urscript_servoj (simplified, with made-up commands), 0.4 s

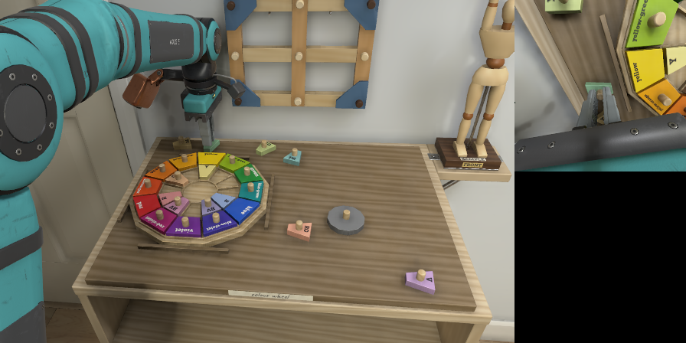R joints -1 19 90 0 71 -88, 836 9 44, 0 0 -100, -100 3 0, 10. Camera 81 -276 541, 78 18 -60, 20 -98 -4
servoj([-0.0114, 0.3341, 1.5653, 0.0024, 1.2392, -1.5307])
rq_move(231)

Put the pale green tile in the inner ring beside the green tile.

servoj([0.0024, 0.2817, 1.5483, 0.0012, 1.3070, -1.4080])
rq_move(255)
